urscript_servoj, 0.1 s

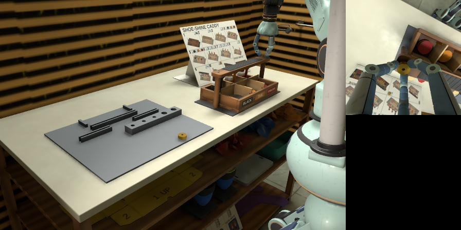R joints 43 41 71 6 63 -129, 441 -412 169, 0 0 -100, 12 99 0, 22, tips 0 -19 146, 18 8 146, -15 11 146. Torso joints 271. Base. Camera -284 920 527, 64 -64 -43, -70 -71 2
servoj([0.7433, 0.7106, 1.2313, 0.1097, 1.0975, -2.2430])
rq_move(215)
set_thumb([0.000, -0.019, 0.146])
set_index([0.018, 0.008, 0.146])
set_middle([-0.015, 0.011, 0.146])
set_torso([0.271])
set_base([0.000, 0.000, 0.0000])

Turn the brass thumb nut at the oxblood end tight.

servoj([0.7432, 0.7102, 1.2298, 0.1093, 1.0987, -1.7624])
rq_move(242)
set_thumb([0.000, 0.003, 0.134])
set_index([-0.011, -0.005, 0.128])
set_middle([0.010, -0.006, 0.128])
